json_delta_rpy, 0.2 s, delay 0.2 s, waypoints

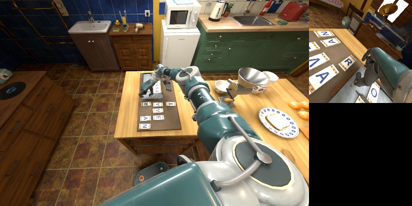R 595 -152 49, -15 19 -97, -7 98 21, 27, tips 16 18 107, 16 76 107, 7 44 74, -10 40 66, -22 39 60. Base. Head -22 56. Camera 121 -31 682, 52 -21 -83, -38 -93 0

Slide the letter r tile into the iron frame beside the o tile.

{"arm": {"position": {"x": -17.3, "y": 8.0, "z": -5.3}, "rotation": {"roll": -5.3, "pitch": -3.8, "yaw": 31.1}, "grip": 0.29, "thumb": {"thumb_x": 0.5, "thumb_y": -0.4, "thumb_z": 0.2}, "middle": {"middle_x": 0.0, "middle_y": 0.0, "middle_z": 0.1}, "ring": {"ring_x": -0.1, "ring_y": 0.2, "ring_z": -0.7}, "little": {"little_x": 0.6, "little_y": 0.4, "little_z": -0.8}}, "base": {"forward": 0.3, "left": -0.4, "turn_left": 0.0}}
